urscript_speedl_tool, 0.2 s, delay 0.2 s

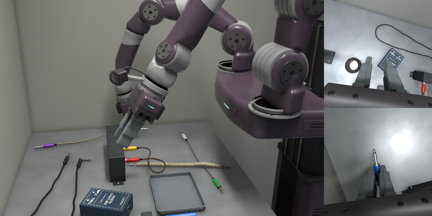R -102 604 1331, 26 96 1, 5 0 -100, 13. L -90 379 773, -52 85 -13, -25 -1 97, 28. Base. Camera 653, 0 37 93, 100 0 0

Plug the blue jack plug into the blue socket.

speedl(in_tool([0.022, 0.029, -0.050, 0.00, 0.00, 0.00]), a=5) # right
rq_move(255) # right
speedl(in_tool([0.000, 0.000, 0.000, 0.00, 0.00, 0.00]), a=5) # left
rq_move(180) # left
set_base([0.000, 0.000, 0.00])
